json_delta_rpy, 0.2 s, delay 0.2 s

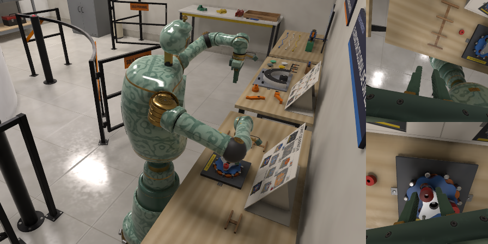R 408 -99 75, -1 0 -100, -6 -100 0, 36. L 400 251 350, 0 0 -100, -31 -95 0, 22. Base. Camera 166 -1168 968, -3 84 -54, 100 6 4

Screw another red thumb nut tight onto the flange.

{"right": {"position": {"x": 0.1, "y": 0.7, "z": 0.2}, "rotation": {"roll": -0.1, "pitch": -0.2, "yaw": 25.1}}}
